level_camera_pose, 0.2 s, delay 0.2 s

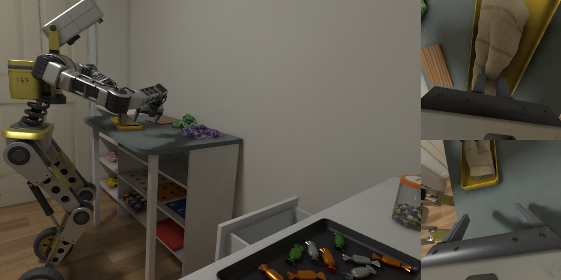R -319 264 1463, -42 77 49, 84 12 53, 100. L -489 295 1678, 39 90 19, -81 44 -39, 20. Base. Camera 1142, 2 23 97, 100 -7 0
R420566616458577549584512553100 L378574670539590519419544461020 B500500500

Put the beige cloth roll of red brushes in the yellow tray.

L377575669538591519418542461010
